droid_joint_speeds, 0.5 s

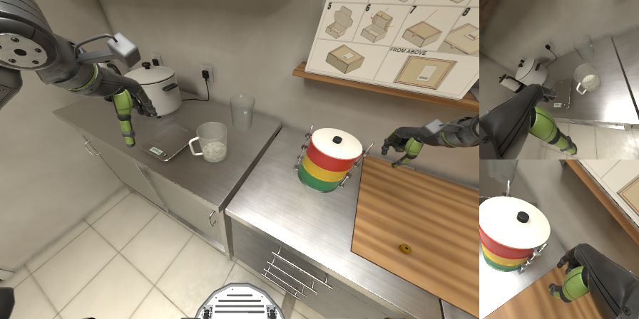R joints 121 88 -113 104 82 -62 19, 464 -456 182, 1 1 -100, 100 -1 1, 22, tips 15 21 125, 15 73 125, 7 44 74, -10 40 66, -21 39 60. L joints 97 56 -57 121 79 -104 58, 432 231 317, 0 0 -100, -100 0 0, 96, tips 15 12 123, 21 -106 124, 4 -106 125, -13 -107 122, -28 -104 102. Torso joints 440. Base. Head 0 46. Camera 109 5 541, 69 0 -72, 0 -100 0

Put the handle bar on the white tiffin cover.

[-0.02, 0.01, -0.01, 0.01, -0.03, 0.02, 0.02, 0.77, 0.000, 0.000, 0.000, 0.000, 0.000, 0.000, 0.000, 0.000, 0.000, 0.000, 0.000, 0.000, 0.000, 0.000, 0.000, 0.00, 0.00, 0.00, 0.00, 0.00, 0.00, 0.00, 0.00, 0.000, 0.000, 0.000, 0.000, 0.000, 0.000, 0.000, 0.000, 0.000, 0.000, 0.000, 0.000, 0.000, 0.000, 0.000, 0.000, 0.000, 0.000, 0.000, 0.00, 0.00]
